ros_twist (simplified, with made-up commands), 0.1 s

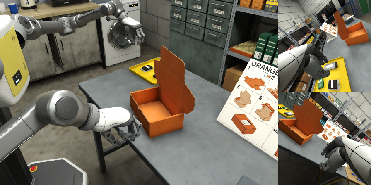R 504 -393 204, 19 6 -98, 93 31 20, 26, tips 15 30 134, 25 71 136, 7 72 135, -11 44 72. L 655 363 203, 16 -14 -98, -73 64 -21, 26, tips 15 -30 134, 26 -72 136, 7 -72 135, -11 -44 71. Base. Camera 483 -859 667, 12 83 -55, 99 -16 -3

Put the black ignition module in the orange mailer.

right_twist: {linear: {x: 0.005, y: 0.003, z: -0.002}, angular: {x: 0.00, y: 0.00, z: 0.00}}
right_gripper: {position: 0.026}
right_thumb: {thumb_x: 0.000, thumb_y: 0.000, thumb_z: 0.000}
right_index: {index_x: 0.000, index_y: 0.000, index_z: 0.000}
right_middle: {middle_x: 0.000, middle_y: 0.000, middle_z: 0.000}
right_ring: {ring_x: 0.000, ring_y: 0.000, ring_z: 0.000}
left_twist: {linear: {x: 0.005, y: 0.003, z: -0.005}, angular: {x: 0.00, y: 0.00, z: 0.00}}
left_gripper: {position: 0.026}
left_thumb: {thumb_x: 0.000, thumb_y: 0.000, thumb_z: 0.000}
left_index: {index_x: 0.000, index_y: 0.000, index_z: 0.000}
left_middle: {middle_x: 0.000, middle_y: 0.000, middle_z: 0.000}
left_ring: {ring_x: 0.000, ring_y: 0.000, ring_z: 0.000}
cmd_vel: {linear: {x: -0.007, y: 0.116}, angular: {z: -0.15}}
